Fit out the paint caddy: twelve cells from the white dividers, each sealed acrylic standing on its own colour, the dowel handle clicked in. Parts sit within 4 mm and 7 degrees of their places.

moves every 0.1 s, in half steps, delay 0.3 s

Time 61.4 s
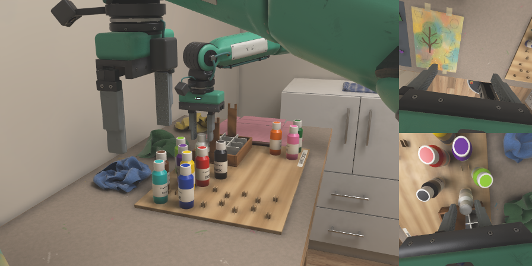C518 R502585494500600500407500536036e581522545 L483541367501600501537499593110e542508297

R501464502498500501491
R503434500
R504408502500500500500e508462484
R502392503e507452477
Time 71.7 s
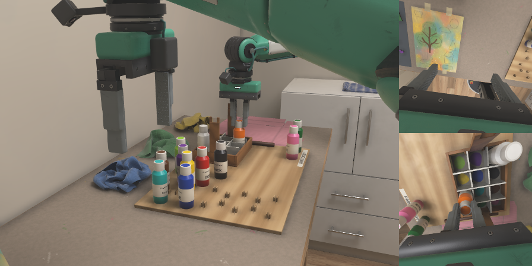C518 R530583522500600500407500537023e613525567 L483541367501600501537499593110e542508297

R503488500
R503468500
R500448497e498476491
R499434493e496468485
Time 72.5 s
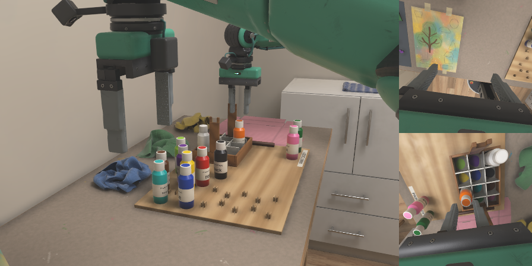C518 R529572520500600500407500537031e613520565 L483542367501600501537499593110e542508297

R467498402e430478448
R466498400e429482444
R466504405e431490444
R469514411e436496446
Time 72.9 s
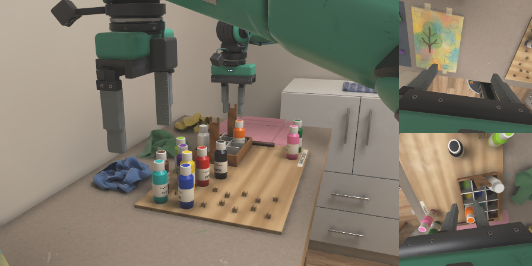C518 R522569502500600500407500537031e602515557 L483541367501600501537499593110e542508297

R477528432e447506458
R489538463e468514479
R499534488e486514495
R502516499
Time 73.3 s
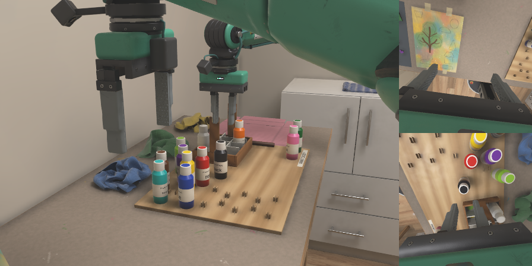C518 R515571481500600501407500537031e587512545 L483541367501600501537499593110e542508297

hold
hold
R503498500
R504508502498500501506
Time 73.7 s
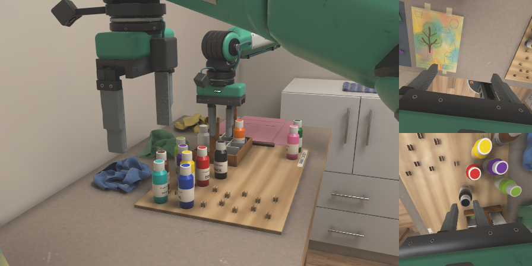C518 R514577478500600500407500537031e583514542 L483541367501600501537499593110e542508297

R502524503
R502534503
R504534502
R503522500
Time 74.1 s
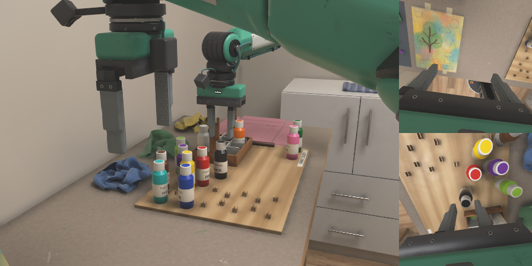C518 R514579478500600500407500537037e583514543 L483542367501600501537499593110e542508297

R501508502
hold
hold
hold
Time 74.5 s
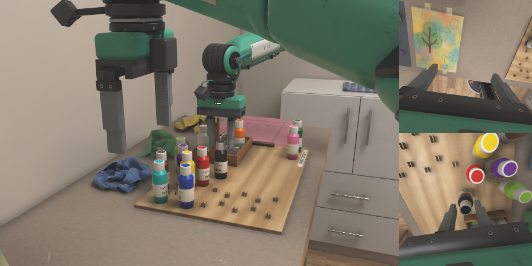C518 R514585478500600500407500537037e582517543 L483542367501600501537499593110e542508297

R503498500
R503498500500500500481
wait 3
R503494500500500500491
R503478500
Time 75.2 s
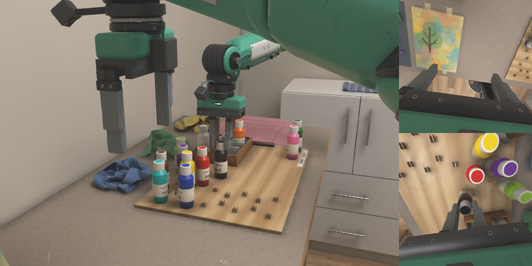C518 R514585478500600500407500537023e581518543 L483542367501600501537499593110e542508297

R503454500
R501426502
R502406503e513462487
R504398505e515460486
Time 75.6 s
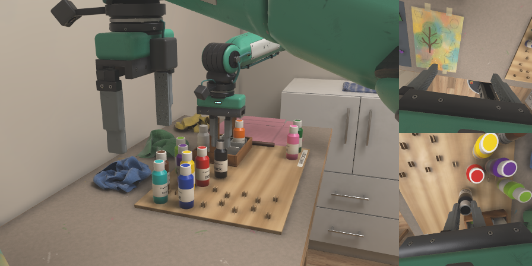C518 R514583478500600500407500537023e582517543 L483542367501600501537499593110e542508297

R501398512e515464486
R497412538e518476497
R492428567e520486510
R487450588
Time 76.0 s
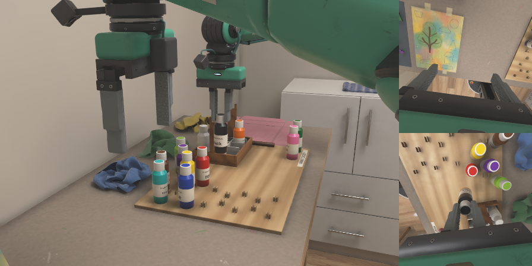C518 R514564479500600500407500537023e585509541 L483541367501600501537499593110e542508297

R488470598
R486488602
R484498601
R487514591
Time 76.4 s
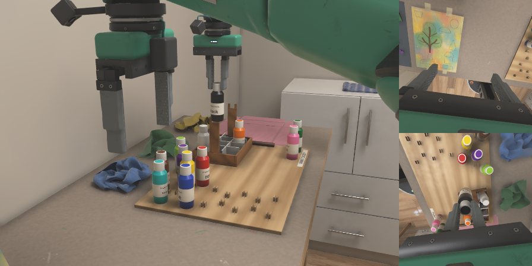C518 R512548492500600499407500537023e590506543 L483541367501600501537499593110e542508297

R490530579503500500500e508522519
R494542551e504520515
R499540521e500518510
R502524506
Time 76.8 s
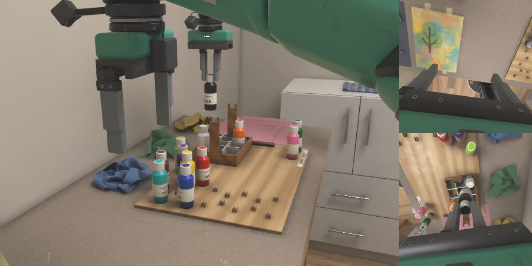C518 R508548513500600499407500537023e594510550 L483542367501600501537499593110e542508297

R503506500
hold
hold
R503506498
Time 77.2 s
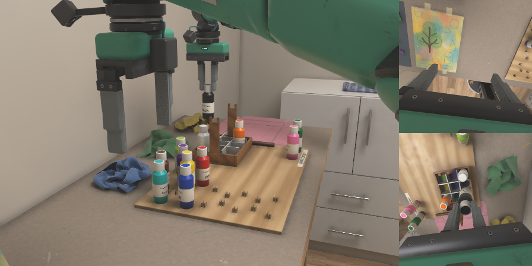C518 R507556520500600500407500537023e595514552 L483542367501600501537499593110e542508297

R503516498
R503528498
R503542500
R503562500
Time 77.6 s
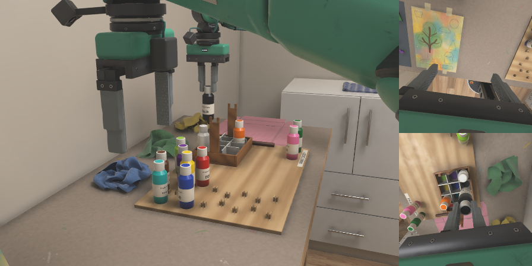C518 R507558520500600501407500537023e595514552 L483541367501600501537499593110e542508297

R503580500
R503578500
R503564500e495524506
R503544500e495516504
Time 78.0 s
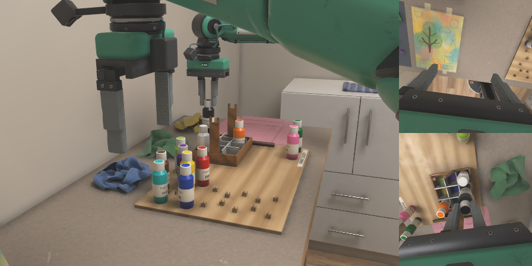C518 R507569519500600501407500537023e594518554 L483541367501600501537499593110e542508297

R503526500e494512502
R503512500e494506499
hold
hold
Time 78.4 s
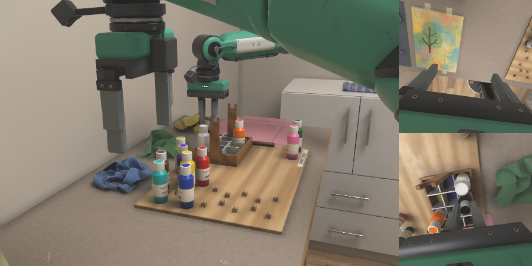C518 R507582519500600501407500537023e594524557 L483541367501600501537499593110e542508297

hold
R503500500500500500510
R503500500498500501507
hold
R503498500500500500500
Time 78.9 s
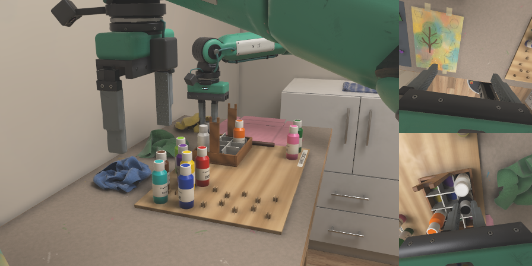C518 R507583519500600501407500537023e593524557 L483541367501600501537499593110e542508297

R503486500
R503466500
R500454497
R498458494
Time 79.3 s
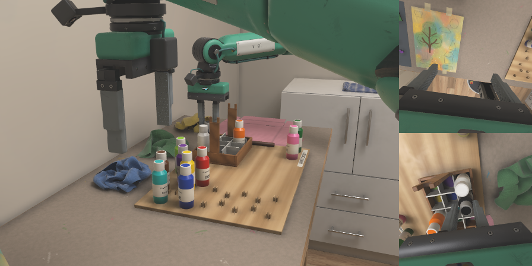C518 R507583519500600500407500537030e594524557 L483541367501600501537499593110e542508297

R487470477
R473486452
R463496430
R454500414e435490439
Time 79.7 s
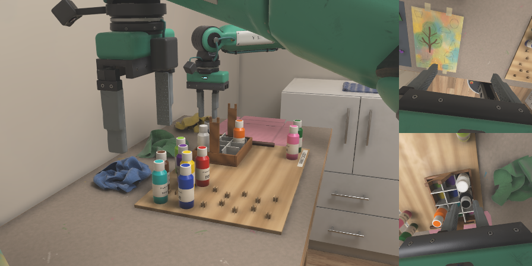C518 R506575518500600500407500537030e594522556 L483541367501600501537499593110e542508297

R449498408
R449496408
R458504423
R474516450
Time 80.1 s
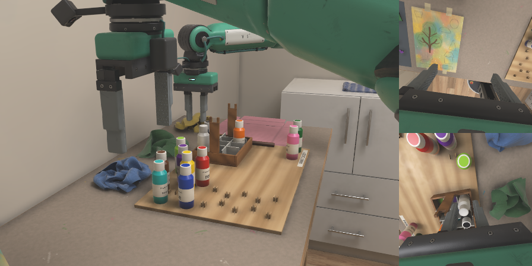C518 R497574502500600500407500537030e583520546 L483542367501600501537499593110e542508297

R489518476
R498508494
hold
hold
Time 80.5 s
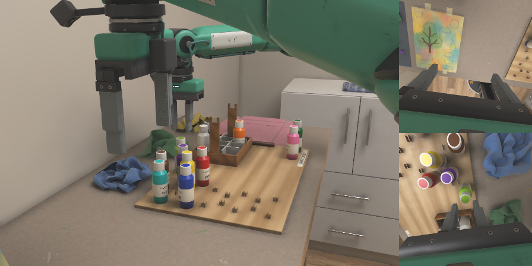C518 R489577487500600500407500537030e572520534 L483542366501600501537499593110e542508297

hold
R502516499500500500506
R502532499
R503536500
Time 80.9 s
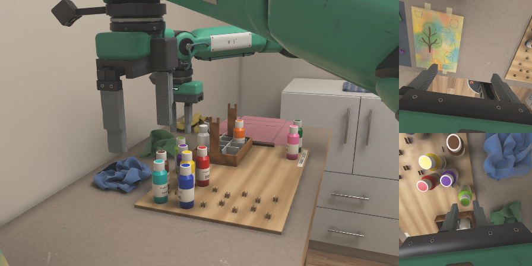C518 R489577487500600500407500537030e571521533 L483541367501600501537499593110e542508297

R503528500
R503514500
hold
hold
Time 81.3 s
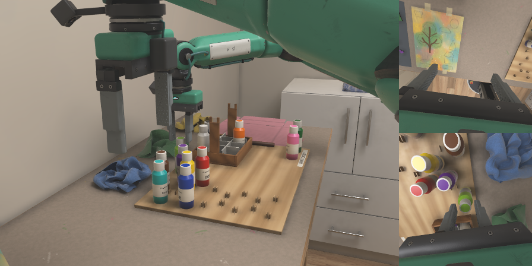C518 R488584487500600500407500537036e570523534 L483542367501600501537499593110e542508297

hold
hold
R504498502
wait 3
R503498500498500501482
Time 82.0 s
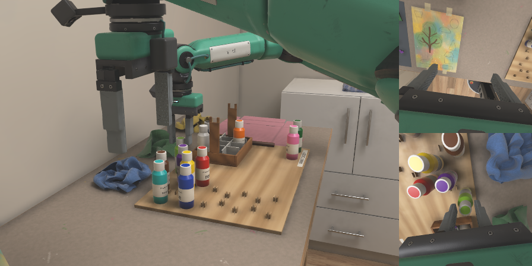C518 R488585487500600500407500537036e570524534 L483542367501600501537499593110e542508297

hold
R504500502500500500500
hold
R501488502500500500491
R501466502
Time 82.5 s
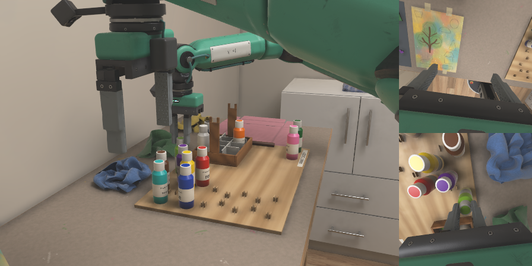C518 R489585487500600500407500537023e570524534 L483541367501600501537499593110e542508297

R503438500
R504412502e507460482
R511398504
R523396510
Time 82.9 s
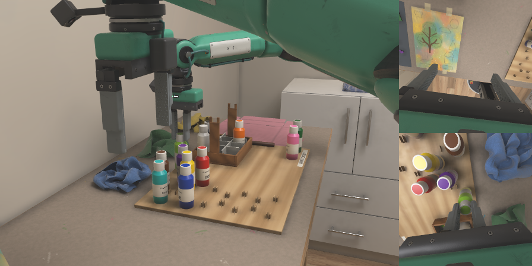C518 R488580487500600500407500537023e570523534 L483542367501600501537499593110e542508297

R543408520
R565424531
R582444540
R593462544
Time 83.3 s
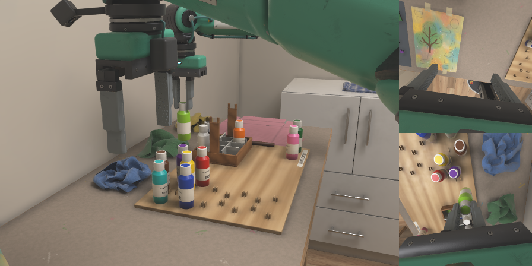C518 R492559488500600500407500537023e574514532 L483542366501600501537499593110e542508297

R594478543e573488558
R590490541
R574512534
R544542521
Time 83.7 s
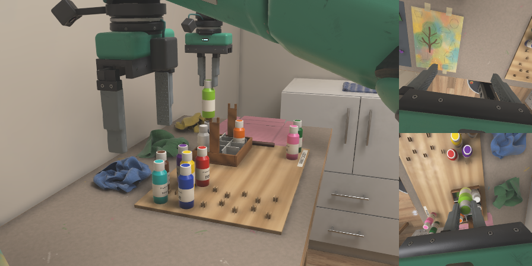C518 R509548497499600500407499537023e588508543 L483541367501600501537499593110e542508297

R520570510
R507592502e496534518
R504590502
R504568499
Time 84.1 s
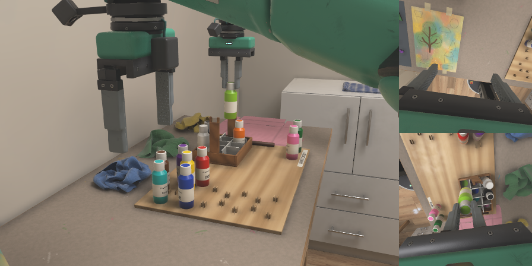C518 R522554503500600500407500537023e600509553 L484541367501600501537499593110e542508297

R504540499
hold
hold
hold
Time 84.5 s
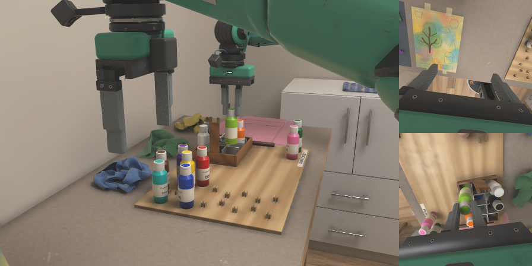C518 R522571503500600500407500537023e600516557 L483541367501600501537499593110e542508297

hold
R500506500
R500514500
R503532500
R503544500
